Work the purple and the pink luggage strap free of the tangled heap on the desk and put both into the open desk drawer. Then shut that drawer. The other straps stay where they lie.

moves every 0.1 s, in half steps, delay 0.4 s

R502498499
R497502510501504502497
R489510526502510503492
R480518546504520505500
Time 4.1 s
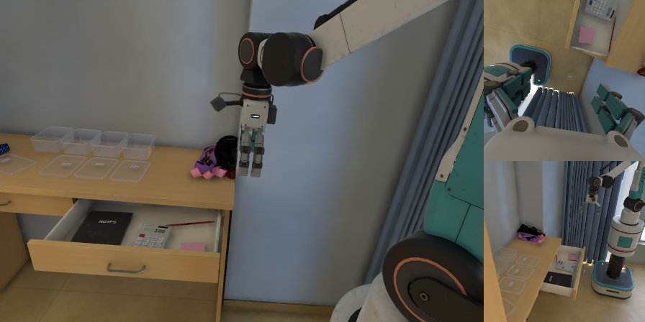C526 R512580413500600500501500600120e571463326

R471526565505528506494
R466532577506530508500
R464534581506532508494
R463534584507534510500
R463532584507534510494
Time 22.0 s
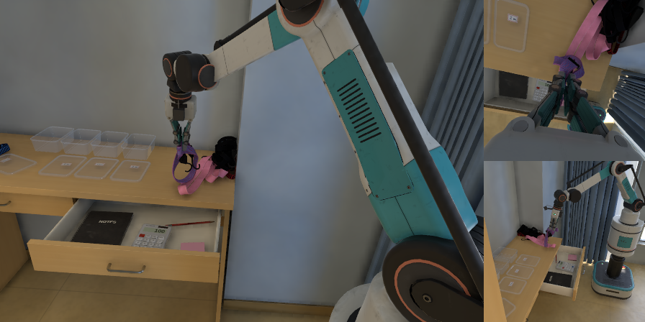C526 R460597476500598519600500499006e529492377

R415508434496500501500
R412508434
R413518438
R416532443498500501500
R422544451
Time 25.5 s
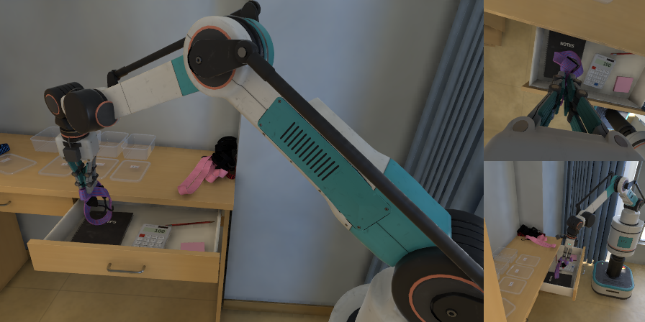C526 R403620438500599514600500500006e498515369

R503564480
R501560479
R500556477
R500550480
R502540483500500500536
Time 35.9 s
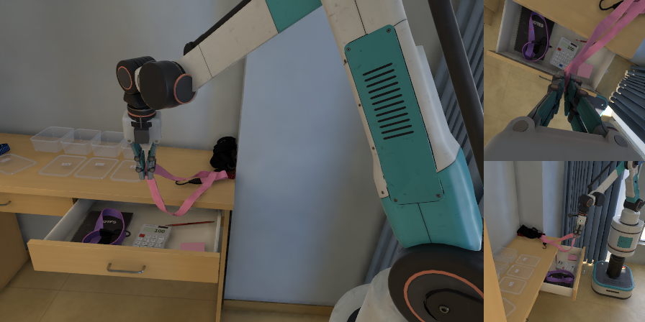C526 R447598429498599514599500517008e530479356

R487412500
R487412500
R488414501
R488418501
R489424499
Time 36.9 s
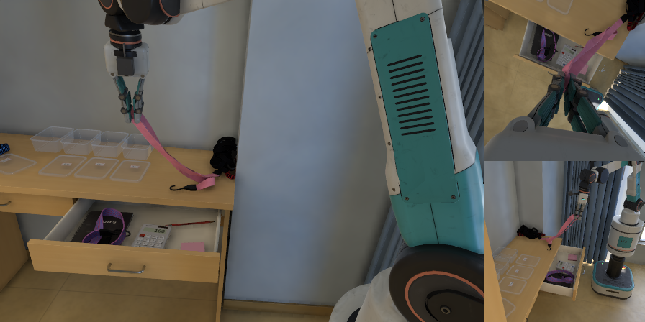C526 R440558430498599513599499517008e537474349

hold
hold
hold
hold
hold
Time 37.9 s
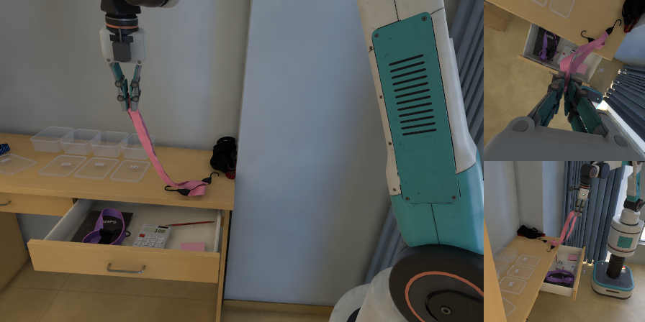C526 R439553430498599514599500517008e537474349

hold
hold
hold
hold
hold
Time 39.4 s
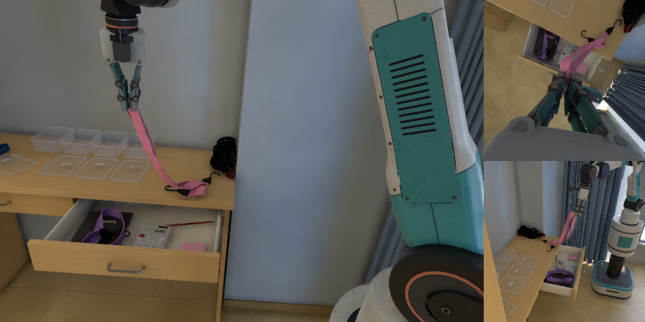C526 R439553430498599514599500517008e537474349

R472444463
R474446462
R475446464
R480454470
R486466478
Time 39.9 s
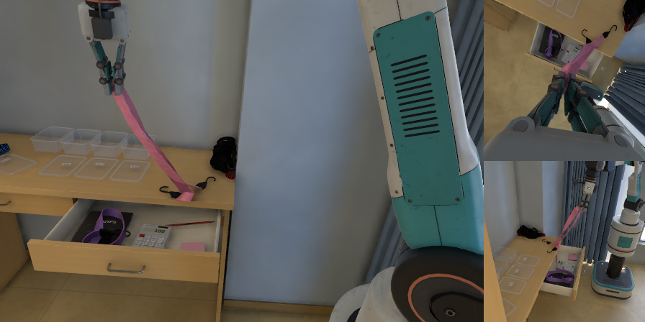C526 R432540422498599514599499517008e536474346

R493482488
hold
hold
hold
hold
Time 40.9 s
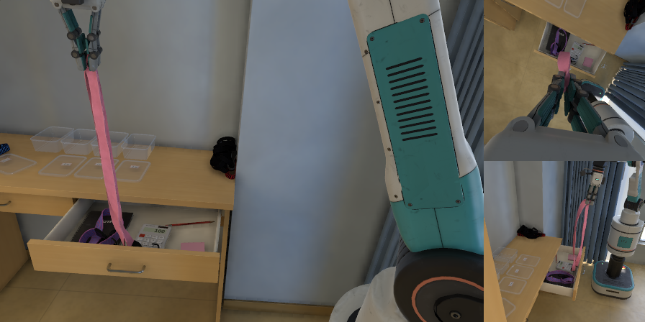C526 R425528413498599513599500517008e532475345

hold
hold
hold
hold
hold
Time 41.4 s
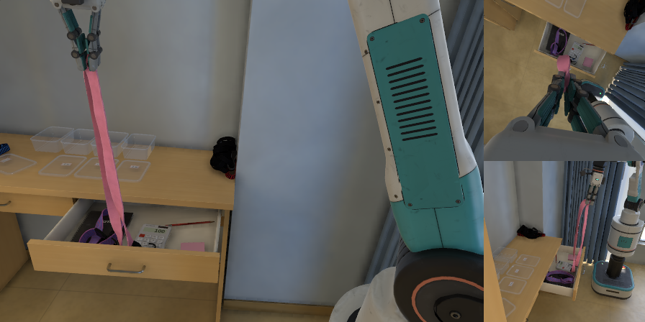C526 R425528413498599513599500517008e532475345

hold
hold
hold
hold
hold
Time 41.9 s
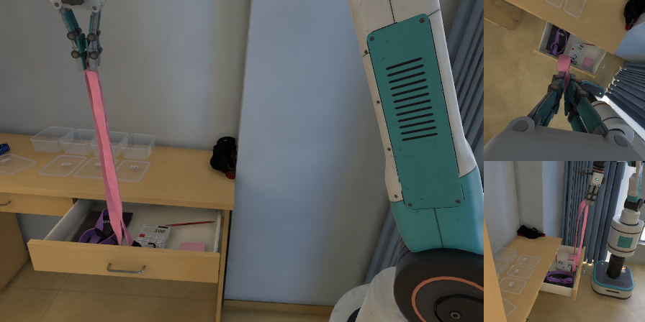C526 R425528413498599513599500517008e532475345

hold
hold
hold
hold
hold
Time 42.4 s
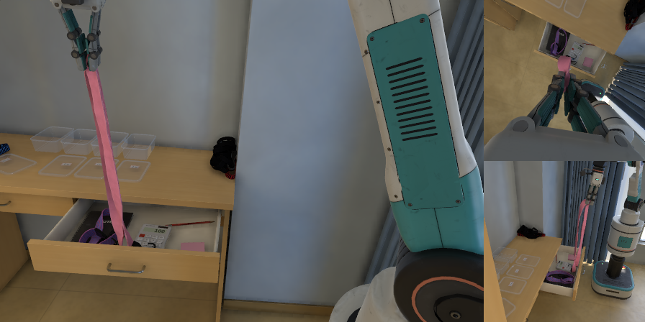C526 R425528413498599513599500517008e532475345

hold
hold
hold
hold
hold
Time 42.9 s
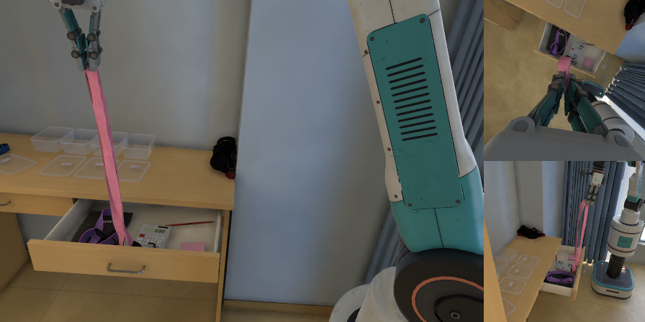C526 R425528413498599513599500517008e532475345

hold
hold
hold
hold
hold
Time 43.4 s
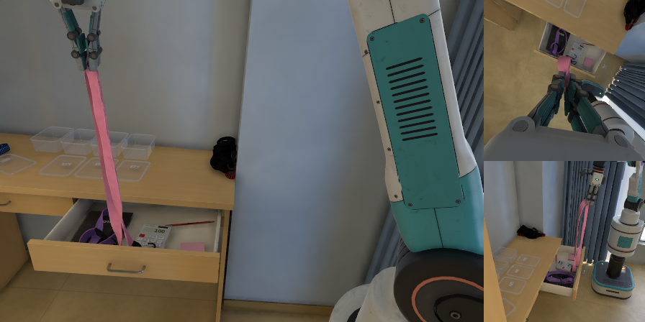C526 R425528413498599513599500517008e532475345

hold
hold
hold
hold
hold
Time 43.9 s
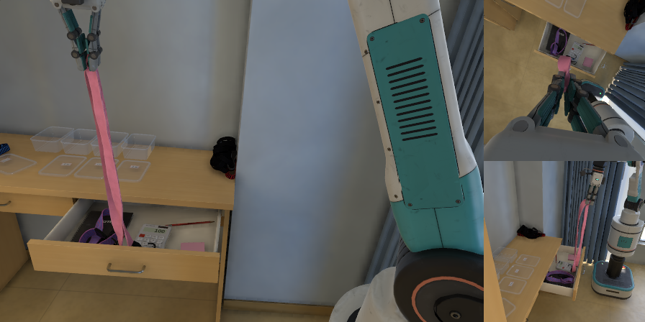C526 R425528413498599513599500517008e532475345

hold
hold
hold
hold
hold
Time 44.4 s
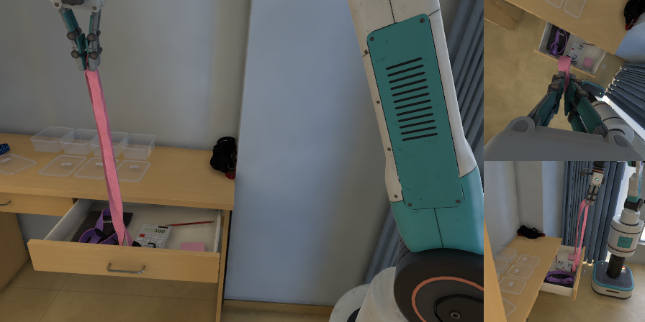C526 R425528413498599513599500517008e532475345

hold
hold
hold
hold
hold
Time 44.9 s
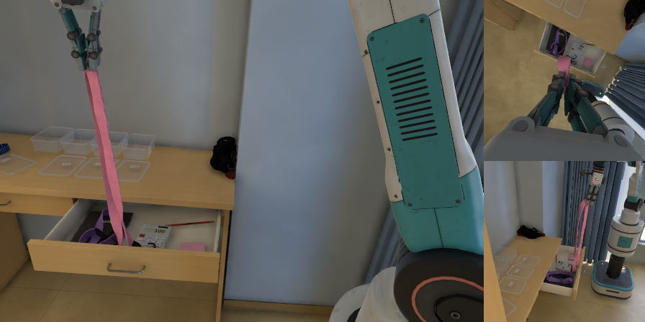C526 R425528413498599513599500517008e532475345

hold
hold
hold
hold
hold
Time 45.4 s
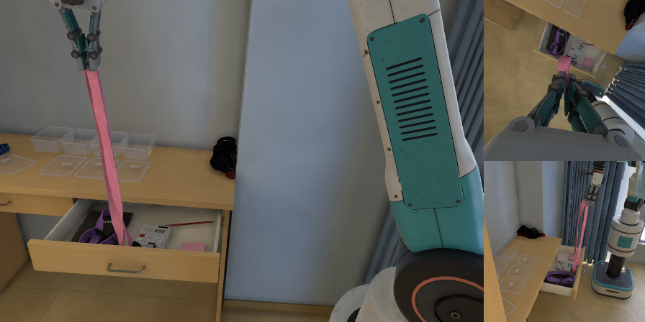C526 R425528413498599513599500517008e532475345

hold
hold
hold
hold
hold
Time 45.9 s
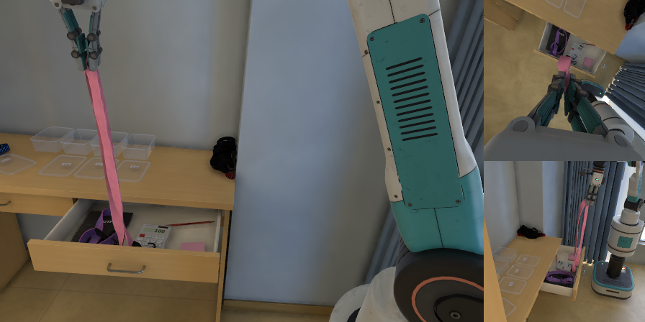C526 R425528413498599513599500517008e532475345

hold
hold
hold
hold
hold
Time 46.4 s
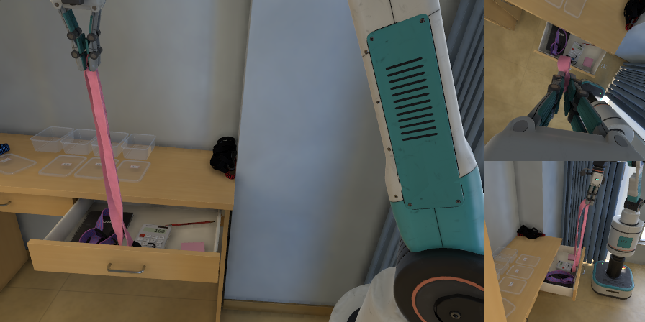C526 R425528413498599513599500517008e532475345

hold
hold
hold
hold
hold
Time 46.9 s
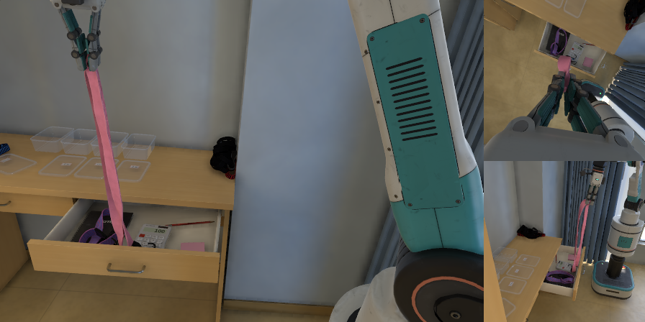C526 R425528413498599513599500517008e532475345

hold
R493514508
R483536521500502500500
R473558533498506501500
R469572542498508501500
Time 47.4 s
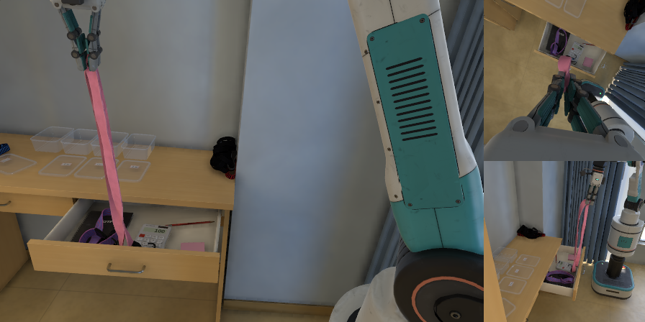C526 R425528413498599513599500517008e532475345

R465580547498508501500
R462582546497508500500
R462580546497508500500
R464580545500508500500
R464580545500508500500
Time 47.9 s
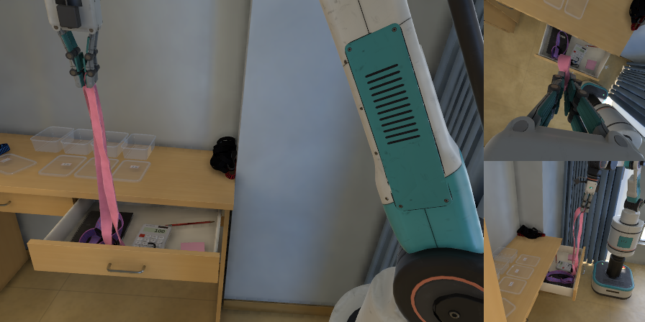C526 R420540420498599513599500513008e526480350

R464582545498506501500
R470584546498506501500
R482586542498508501500
R504588532498506501500
R528588524500504500500
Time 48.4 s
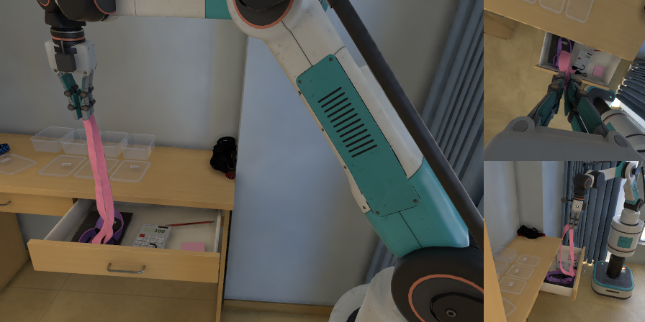C526 R408564433500599511600500505008e511494361

R554580514500502500500
R570572502
R577568499
R577570499
R577570499
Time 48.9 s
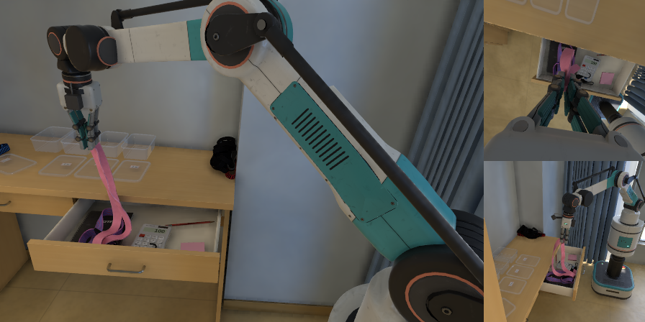C526 R406590444500600509600500500008e505506369

R577568499
R577568499
R577570499
R577570499
R577570499
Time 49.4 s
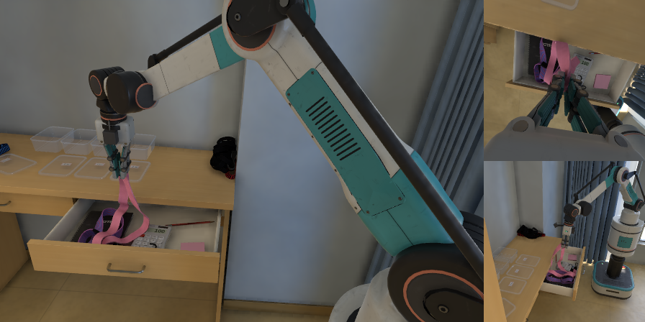C526 R426611445500600509600501500008e512500371

R576568500
R574568498
R566560497
R558552496
R550548497
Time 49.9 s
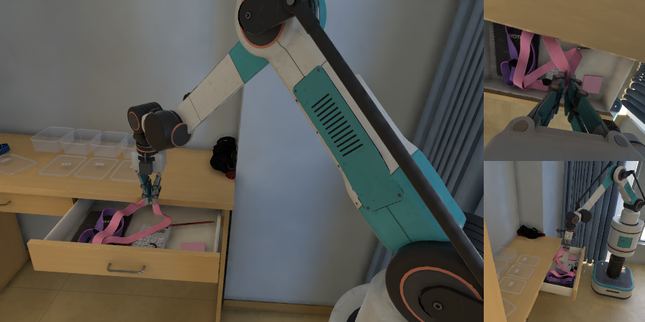C526 R447631445499600509600501500008e516500375

R548544496
R546542498
R545542496
R540538497
R530530497500500500526
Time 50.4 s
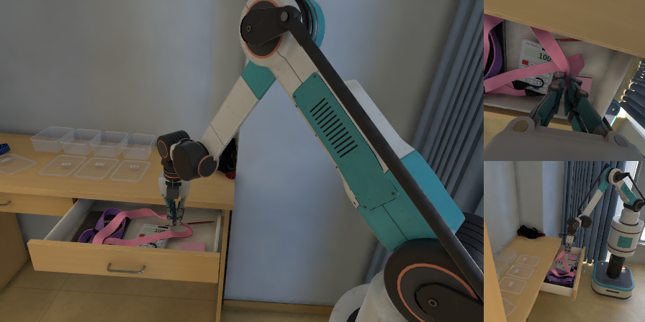C526 R465649445500600509600500500008e518505382

R518514497
hold
hold
hold
hold
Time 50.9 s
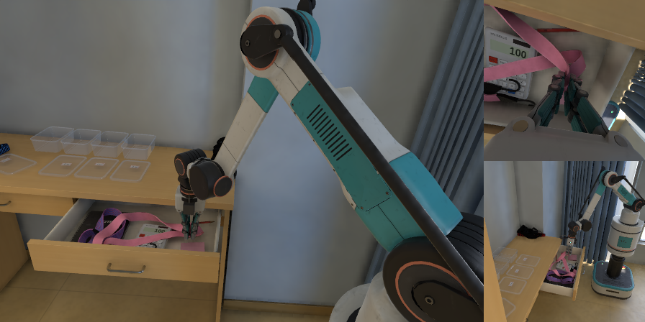C526 R475659445500600509600500500008e518510388

hold
hold
hold
hold
hold
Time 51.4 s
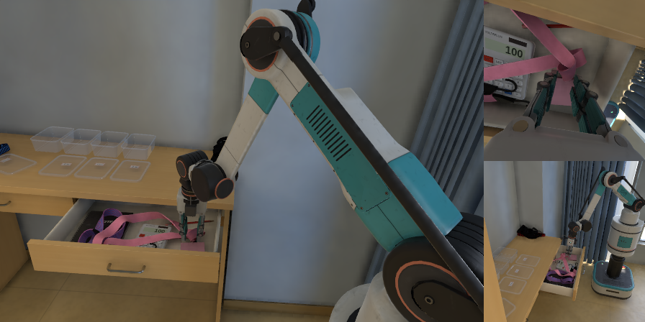C526 R476661445500600509600500500034e519510388

R502474499
R502448499
R501422494
R496412485500502500496
R487424460502504499500
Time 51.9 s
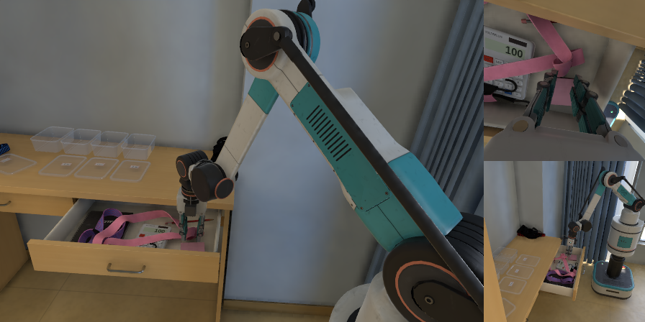C526 R476661445500600509600500500034e519510388

R476446433504506499490
R469470413506508501500
R468486406506510501494
R468494406504510499500
R467494407504510499493
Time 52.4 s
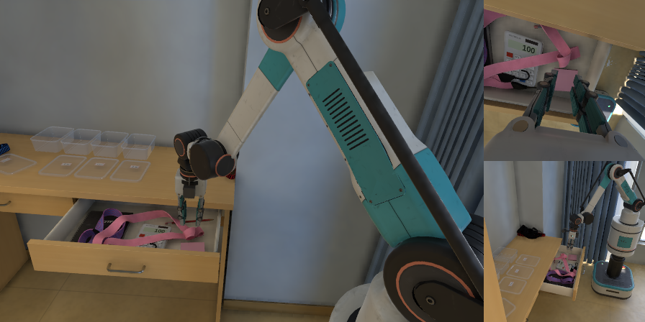C526 R475642441501600509600500498033e524497379

R468494406504510499500
R468498406503510500497
R471520416503508500500
R476546433503506500495
R485568464
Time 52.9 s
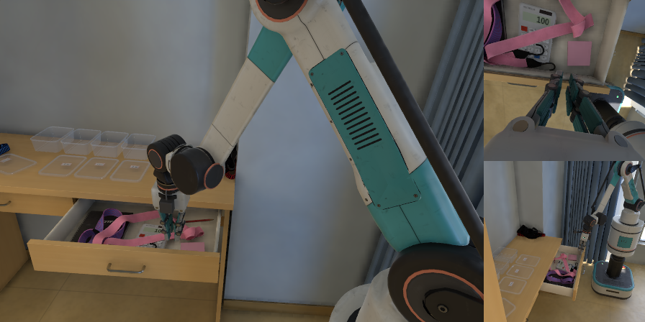C526 R466638416502599514599499489010e519490364

R496576491500502500500
R501566502
R503544500
R503520500
hold
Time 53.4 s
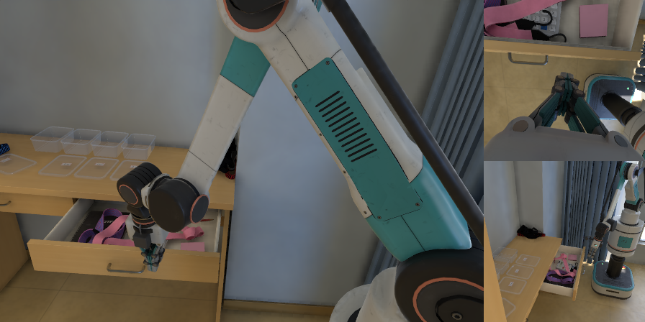C526 R459648397503598518599500483000e508495357

hold
hold
R501502517
R501508534
R502510542
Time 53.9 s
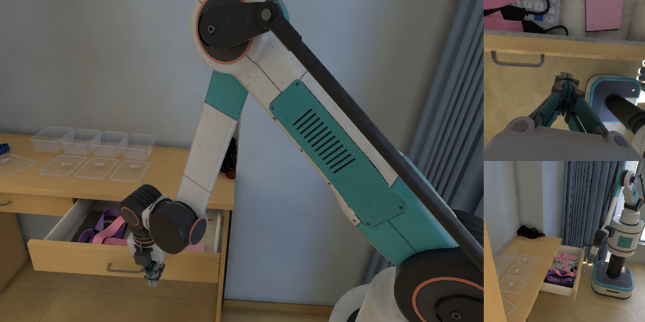C526 R459659397503598518598500482000e502504361

R501508544503500500500
R503508556513500497500
R502510572526500495500
R501514587532500496500
R502512594534500494500
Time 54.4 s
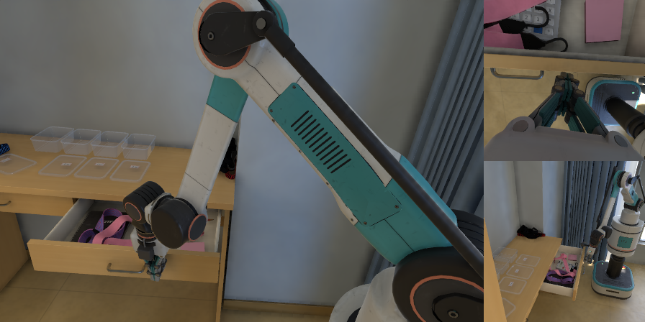C526 R459661405503598518598500482000e502506365

R503512596535500493500
R502512594537500492500
R502510594538500494500
R502510594536500495500
R502510592534500494500
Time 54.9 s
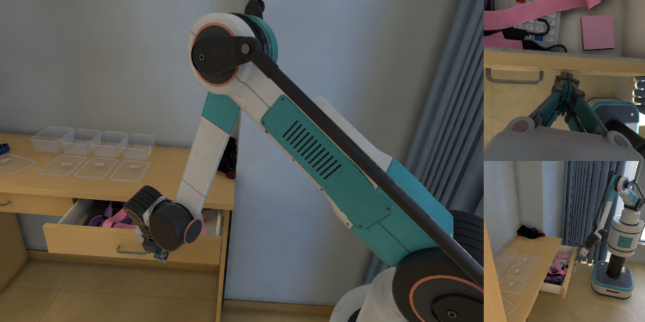C526 R459664425507591541598500482000e499513369

R503508586531500494500
R502504574522500496500
R503502563
R501500554503500500500
R502500549
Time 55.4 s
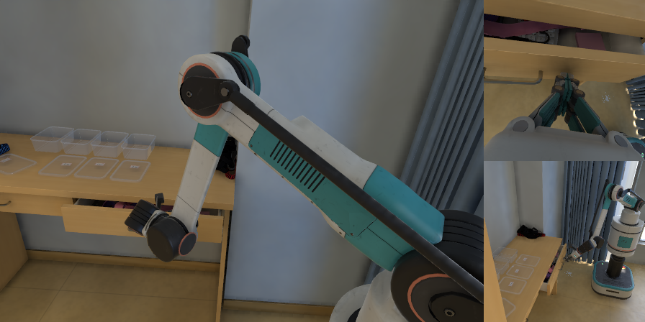C526 R459667449512572568598500482000e495527375

R500500540
R502500532
R501498527
R501498524
R500500520
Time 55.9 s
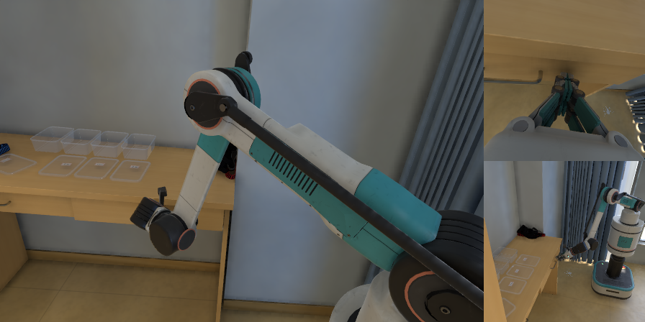C526 R459668464513567573598500482000e496534381

hold
hold
R500494497502498499510
R499486473502498499511
R499476440
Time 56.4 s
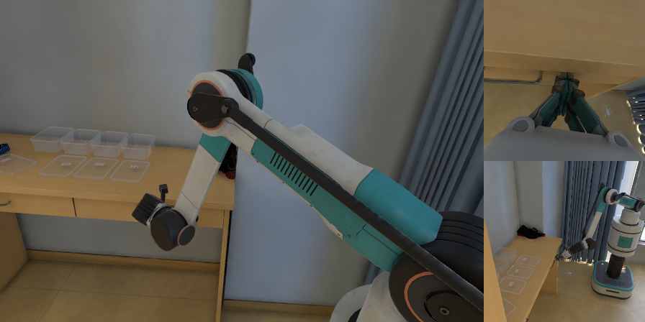C526 R459668467514567573598500482000e497535383

R499464420498500501537
R501448419491500502500
R501436429482500503540
R501426439475500504535
R500420444474500505540
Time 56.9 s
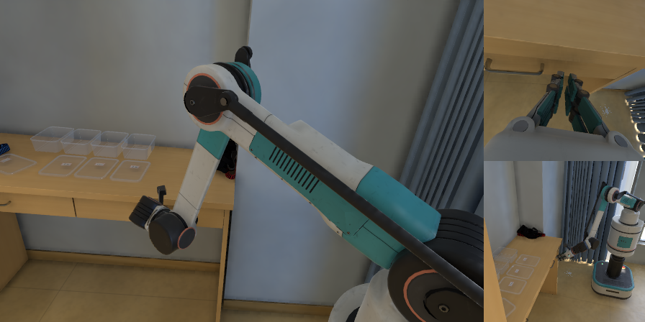C526 R459665459513567573598500482014e496532380

R501422449475500507530
R502428456478500504530
R502444466482500503500
R502462476487500503500
R501480489
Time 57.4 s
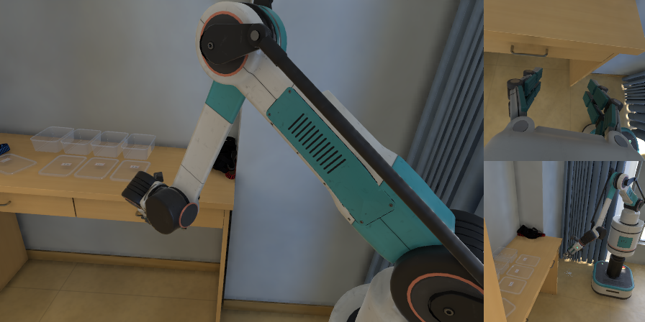C526 R459646441511580559598500482101e502510370

hold
hold
hold
hold
hold
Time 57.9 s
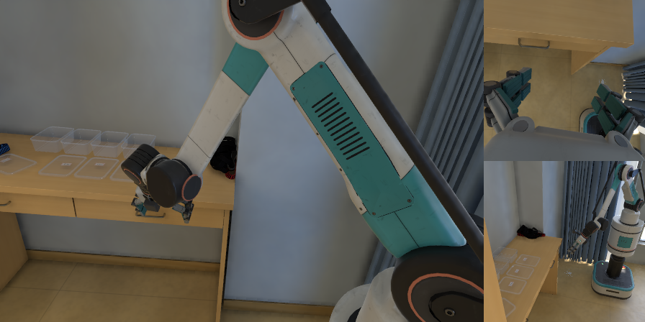C526 R459636435509587549598500482120e511496364

hold
hold
hold
hold
hold
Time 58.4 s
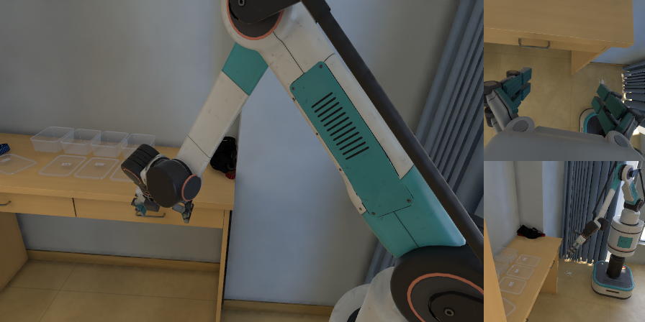C526 R459636435509586549598500483120e511496364

hold
